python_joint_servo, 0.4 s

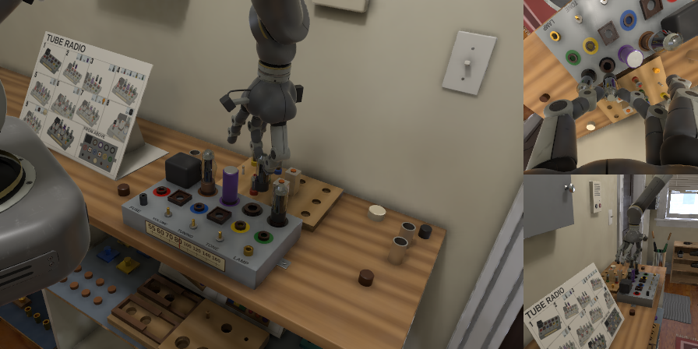R joints 4 37 18 109 -24 40 -65, 574 113 174, 2 5 -100, 23 97 6, 23, tips 0 -24 175, 30 100 174, 0 22 177, -30 96 176. Torso joints 884. Base. Camera 53 -463 610, 57 63 -52, 77 -63 7
arm.servo_j([0.063, 0.642, 0.310, 1.904, -0.417, 0.696, -1.135])
arm.gripper.move(0.023)
arm.move_thumb(0.000, -0.024, 0.175)
arm.move_index(0.030, 0.100, 0.174)
arm.move_middle(0.000, 0.022, 0.177)
arm.move_ring(-0.030, 0.096, 0.176)
torso.move(0.884)
base.move(0.000, 0.000, 0.000)

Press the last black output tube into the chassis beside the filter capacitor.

arm.servo_j([0.041, 0.659, 0.287, 1.966, -0.405, 0.610, -1.056])
arm.gripper.move(0.008)
arm.move_thumb(0.000, -0.007, 0.169)
arm.move_index(0.030, 0.098, 0.175)
arm.move_middle(0.000, -0.004, 0.167)
arm.move_ring(-0.030, 0.095, 0.176)
